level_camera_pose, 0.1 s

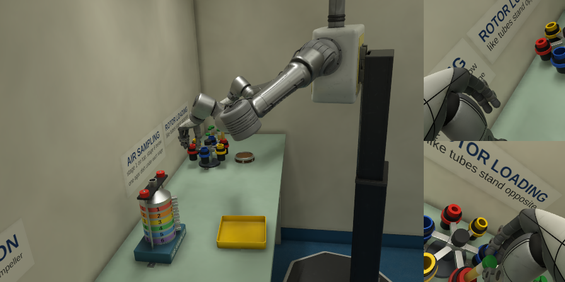R 13 555 1827, -1 100 0, -91 0 42, 13, tips 16 35 133, 26 66 135, 7 63 135, -11 46 60. L -128 538 1462, 0 100 1, 74 0 -67, 49, tips 13 -18 134, 25 -83 135, 7 -84 136, -11 -43 71. Base. Camera 1589, -3 33 94, 100 8 0
R503639707499600500409500542013t500500500i500500500m500500500r500500500 L468634615500600501574500433049t500500500i500500500m500500500r500500500 B500500500

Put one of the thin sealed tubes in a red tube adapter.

R504645707498600501409498542000t500515495i499491497m499494498r500499501
